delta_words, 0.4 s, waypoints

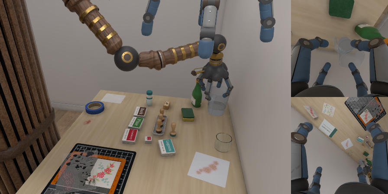R 110 99 427, 0 100 0, 21 0 98, 195, tips 0 -110 179, 109 0 179, 0 109 179, -109 0 179. L 364 564 1050, 15 97 19, -79 0 62, 95, tips 0 58 179, 57 0 179, 0 -57 179, -58 0 179. Camera 741, 0 49 87, 100 0 0

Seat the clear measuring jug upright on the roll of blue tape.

R near 1 tipaway 0 L down 4 tipaway 0 close 6t500496500i496500500m500504500r504500500
